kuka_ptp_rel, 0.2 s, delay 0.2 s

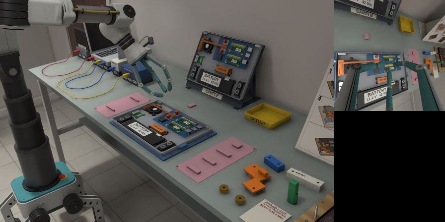R joints 62 104 -76 113 -124 62 -40, 399 -639 139, 36 -44 -82, -50 -83 23, 28, tips 0 -21 199, 18 10 199, -18 10 199. Torso joints 430. Base. Camera -231 -1670 680, 46 76 -46, 83 -56 -8

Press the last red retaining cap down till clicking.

PTP_REL {A1 -0.15, A2 0.27, A3 -0.73, A4 2.64, A5 -5.52, A6 1.59, A7 3.81}
GRIP(50.8)
SET_thumb({thumb_x 0.0, thumb_y -4.2, thumb_z 0.0})
SET_index({index_x 4.0, index_y 2.1, index_z 0.0})
SET_middle({middle_x -3.8, middle_y 2.2, middle_z 0.0})
